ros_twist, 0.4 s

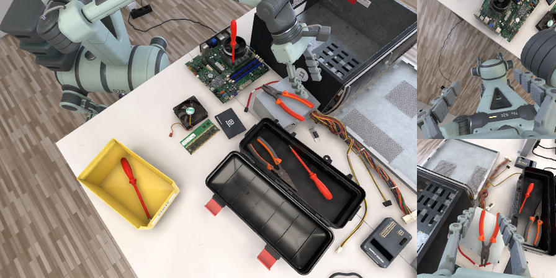R 821 -335 194, 55 -27 -79, -55 -83 -10, 56. L 372 23 327, 0 0 -100, 0 -100 0, 116. Camera 610 -748 764, -8 37 -92, 99 9 -5

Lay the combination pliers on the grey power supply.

right_twist: {linear: {x: -0.030, y: -0.006, z: 0.079}, angular: {x: 0.00, y: 0.00, z: 0.00}}
right_gripper: {position: 0.060}
left_twist: {linear: {x: 0.000, y: 0.000, z: 0.000}, angular: {x: 0.00, y: 0.00, z: 0.00}}
left_gripper: {position: 0.116}
